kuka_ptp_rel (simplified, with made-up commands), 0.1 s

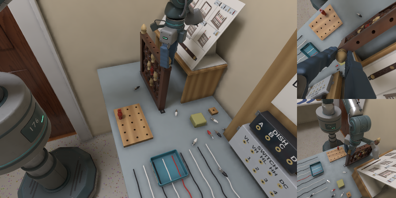R joints -12 49 61 -1 70 48, 720 142 290, 0 -1 -100, 59 81 -1, 26. Torso joints 269. Camera 591 -421 690, 6 67 -74, 100 -6 4

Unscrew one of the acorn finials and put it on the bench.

PTP_REL {A1 -0.06, A2 -0.45, A3 0.86, A4 0.08, A5 -0.42, A6 -11.82}
GRIP(0.0)
